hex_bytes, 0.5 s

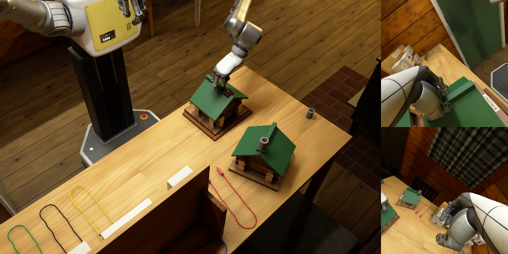R -170 612 934, 0 100 -1, 67 0 -74, 27, tips 15 29 134, 25 72 135, 7 72 135, -11 44 71. L 121 1017 1071, -5 100 0, 75 3 66, 10, tips 16 -37 134, 26 -63 135, 5 -64 135, -11 -46 60. Base. Camera 1194, 0 77 64, 100 0 0

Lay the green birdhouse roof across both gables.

800800800800800800BC9800800800800800800800800800800800800800800800800800800CF97ED93585D81C72E835800749836800800800800800800
